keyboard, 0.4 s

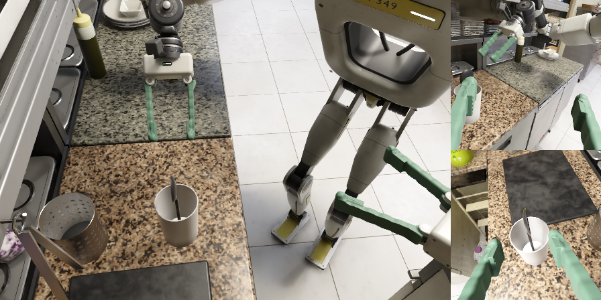R -100 551 505, 6 64 -77, -100 2 -6, 60. L 238 463 335, -66 16 74, 75 0 67, 124. Camera 816, 2 77 64, 100 -2 0

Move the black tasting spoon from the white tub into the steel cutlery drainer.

R> d3 f15 s20 i1 q2 j1
